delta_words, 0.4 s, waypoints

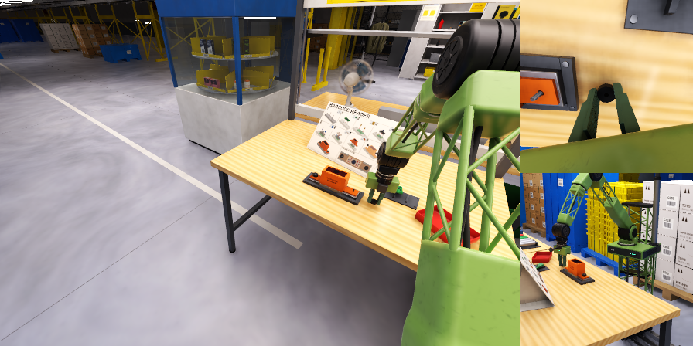R 491 652 693, 0 100 0, 94 0 -34, 25. Base. Camera 666, 0 58 82, 100 0 0

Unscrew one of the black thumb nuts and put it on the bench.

R down 12 tipaway 0 open 11 B500500500
